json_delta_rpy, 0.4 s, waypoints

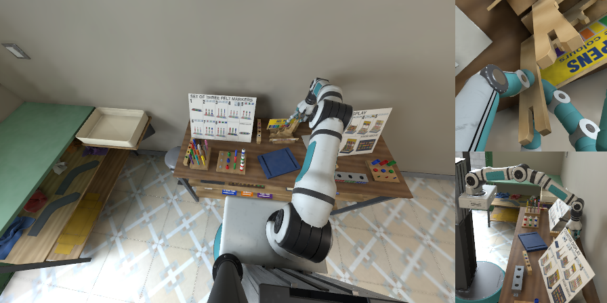R 758 -204 139, 0 1 -100, 99 14 0, 3, tips 0 -9 146, 95 -31 142, 6 8 146, -6 8 146, -95 -31 142. Base. Camera 12 192 902, 51 5 -86, 10 -99 0

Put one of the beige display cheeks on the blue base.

{"arm": {"position": {"x": -0.7, "y": -0.4, "z": 64.1}, "grip": 0.00, "thumb": {"thumb_x": 0.0, "thumb_y": 15.0, "thumb_z": -10.0}, "index": {"index_x": -5.8, "index_y": 1.5, "index_z": 3.1}, "middle": {"middle_x": -6.4, "middle_y": -11.8, "middle_z": -8.0}, "ring": {"ring_x": 7.8, "ring_y": -11.7, "ring_z": -8.3}, "little": {"little_x": 6.2, "little_y": 2.6, "little_z": 3.1}}, "base": {"forward": 0.1, "left": 0.1, "turn_left": 0.0}}
